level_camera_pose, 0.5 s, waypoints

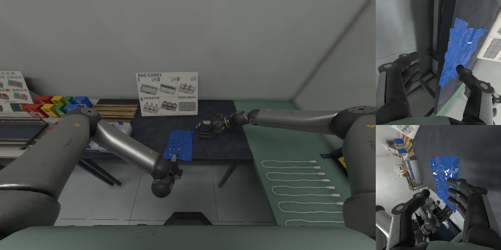R 71 579 462, -85 52 8, 52 85 -7, 35, tips 0 -27 145, 23 25 147, 0 26 146, -23 26 147. L -61 663 296, 15 70 70, 1 -71 71, 74, tips 0 47 145, 23 -46 147, 0 -45 147, -23 -45 147. Base. Head 0 49. Camera 1431, 0 75 66, 100 0 0
R518645365415552508552585493035t500500500i500500500m500500500r500500500 L485666324515570570501429571074t500500500i500500500m500500500r500500500 B500500500 E500500

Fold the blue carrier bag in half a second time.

R518642363403526502526597498037 L485666324515570570501429571075r500501500 B500499500
